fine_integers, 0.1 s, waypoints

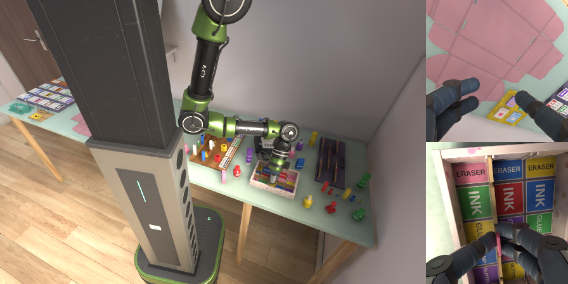R 85 -441 36, 12 -3 -99, 97 -22 13, 0, tips 0 -7 144, 12 7 146, -12 7 146. L 378 429 280, 17 22 -96, -28 94 17, 39, tips 0 29 145, 12 -27 146, -12 -27 146. Base. Camera -550 -319 792, 72 16 -67, 20 -98 -1
8543,-44121,3631,23755,18964,1161,0,0,-653,14382,1152,678,14584,-1152,670,14579,37809,42859,27959,-3921,28984,2987,3905,0,2873,14521,1152,-2743,14610,-1152,-2743,14610,0,0,0

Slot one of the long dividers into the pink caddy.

8513,-44114,3644,23780,18989,1098,0,0,-867,14414,1152,913,14602,-1151,906,14598,37798,42848,27968,-4013,28973,3033,3920,0,2899,14527,1151,-2778,14617,-1151,-2778,14617,-36,1,0
